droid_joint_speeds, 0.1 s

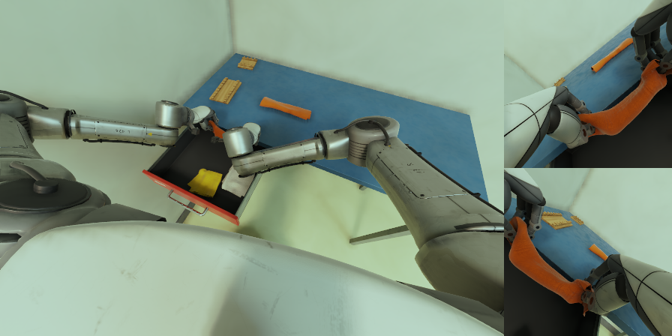R joints 70 11 -95 102 22 -97 118, 552 138 163, 17 -2 -98, 98 -9 17, 0, tips 19 52 131, 27 66 137, 5 57 134, -11 54 131. L joints 41 78 -78 117 8 -32 80, 589 320 162, 15 -5 -99, -94 30 -16, 0, tips 19 -51 131, 26 -64 135, 5 -57 134, -11 -55 131. Torso joints 795. Base. Head 14 60. Camera 120 20 729, 48 12 -87, 24 -97 0

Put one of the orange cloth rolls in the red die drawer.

[-0.11, -0.06, -0.14, -0.18, -0.12, 0.14, 0.06, 1.00, 0.000, 0.000, 0.000, 0.000, 0.000, 0.000, 0.000, 0.000, 0.000, 0.000, 0.000, 0.000, -0.04, -0.14, -0.15, -0.26, -0.36, 0.14, 0.27, 1.00, 0.000, 0.000, 0.000, 0.000, 0.000, 0.000, 0.000, 0.000, 0.000, 0.000, 0.000, 0.000, 0.002, 0.000, 0.000, 0.00, 0.00, 0.00]
